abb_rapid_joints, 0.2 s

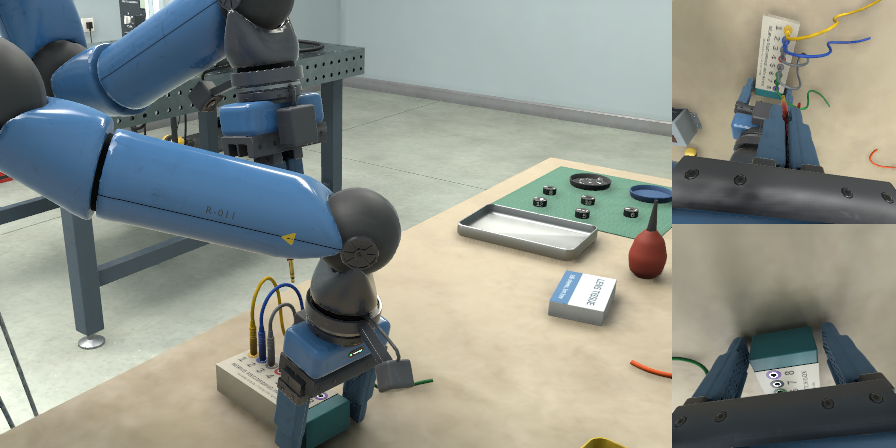R joints -13 32 42 10 -82 -130, 552 -69 19, -16 13 -98, -63 -77 0, 77. L joints -25 17 101 3 -108 -11, 506 1 205, 14 -12 -98, 61 79 -1, 7. Torso joints 830. Base. Camera 657 -722 482, -13 93 -36, 99 14 0
T_ROB_R: MoveAbsJ [-13.1,32.4,42.0,9.5,-81.9,-129.7], vmax, fine, tool0;
T_ROB_R: g_MoveTo 76.7;
T_ROB_L: MoveAbsJ [-25.4,16.6,101.5,3.0,-107.6,-10.8], vmax, fine, tool0;
T_ROB_L: g_MoveTo 7.0;
Set_torso [830.3];
Set_base [0.0,0.0,0.0];

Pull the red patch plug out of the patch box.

T_ROB_R: MoveAbsJ [-13.0,32.5,41.9,9.5,-81.9,-129.6], vmax, fine, tool0;
T_ROB_R: g_MoveTo 77.9;
T_ROB_L: MoveAbsJ [-22.0,16.6,105.6,1.3,-108.8,-8.9], vmax, fine, tool0;
T_ROB_L: g_MoveTo 0.0;
